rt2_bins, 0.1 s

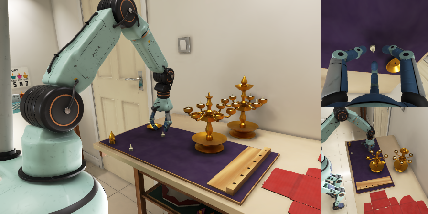R 490 42 59, -1 9 -100, 35 93 8, 44, tips 0 -30 146, 26 15 147, -26 15 146. Base. Camera -299 -571 418, 76 60 -25, 60 -79 -6

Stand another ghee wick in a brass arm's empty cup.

0 128 128 128 123 127 118 176 128 128 128 128 128 128 128 128 128 128 128 128
